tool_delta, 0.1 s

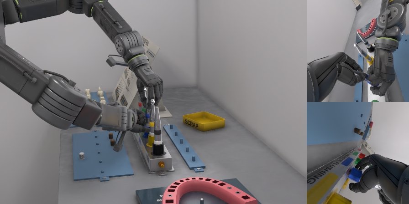R -27 457 1456, 80 42 43, -47 -1 88, 41, tips 12 13 104, 20 65 105, 6 66 106, -9 34 55, -18 34 49. L -28 379 1454, 0 100 2, -66 -2 75, 8, tips 13 -27 105, 17 -48 106, 3 -48 105, -10 -42 102, -23 -44 92. Base. Camera 514, -1 25 97, 100 3 0

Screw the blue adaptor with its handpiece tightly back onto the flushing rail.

R500500501494499497499t500500500i500500500r500499501l500499501 L498502501502500551492t497481493i500515493m501506497r500500500l500500500 B500500500
